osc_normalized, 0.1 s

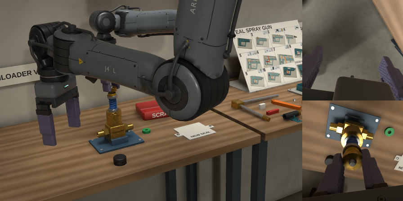R 508 -308 1050, -5 1 -100, -30 -96 0, 30. L 440 90 1072, 0 0 -100, 0 -100 0, 94. Base. Camera -50 794 1421, 34 -88 -33, -94 -34 -5

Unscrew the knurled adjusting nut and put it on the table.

[0.000, 0.000, 0.000, 0.001, 0.000, 0.147, 1.00, 0.000, 0.000, 0.000, 0.000, 0.000, 0.000, -1.00, 0.000, 0.000, 0.000]
